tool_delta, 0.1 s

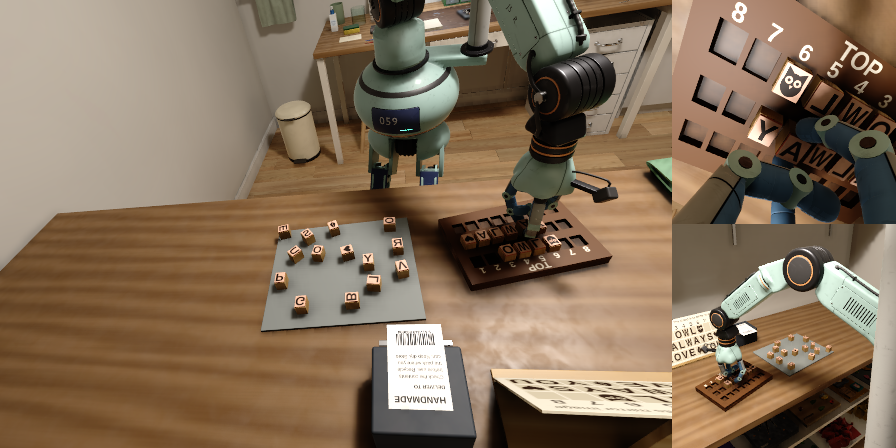R 274 490 459, 0 100 0, -99 0 -11, 29, tips 0 28 102, 18 9 146, -18 9 146. Camera 1356, -12 68 72, 98 17 0

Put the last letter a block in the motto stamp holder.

R500500505500500500485t500500499i490499496m510499496
